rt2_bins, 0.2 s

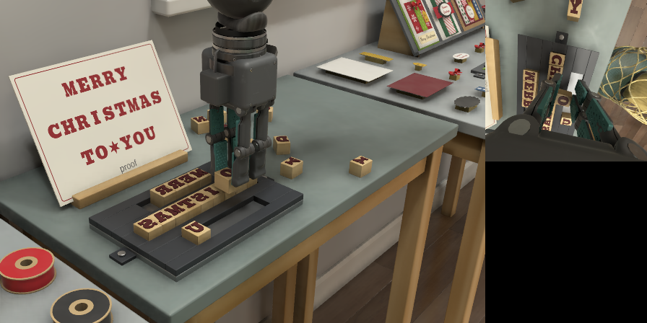R 545 202 833, 0 -1 -100, -94 -33 1, 27. Camera -105 499 1195, 81 -38 -45, -41 -91 2

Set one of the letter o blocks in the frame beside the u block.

0 108 148 126 129 128 139 255
